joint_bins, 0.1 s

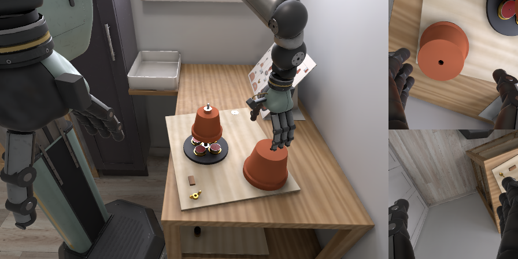R joints 149 57 -126 136 -80 31 72, 375 -280 410, 0 0 -100, 0 100 0, 126, tips 0 -75 145, 23 74 147, 0 74 147, -23 74 147. L joints 99 16 -121 68 -66 18 94, 637 152 193, -1 -1 -100, -65 76 0, 116, tips 0 68 145, 23 -66 147, 0 -66 147, -23 -67 147. Torso joints 909. Base. Camera 587 -430 642, -22 73 -64, 95 30 1

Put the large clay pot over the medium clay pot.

128 128 128 128 128 128 128 255 128 128 128 128 128 128 128 128 128 128 128 128 122 121 126 112 129 132 128 235 128 129 127 128 128 127 128 127 128 128 128 127 128 128 128 128
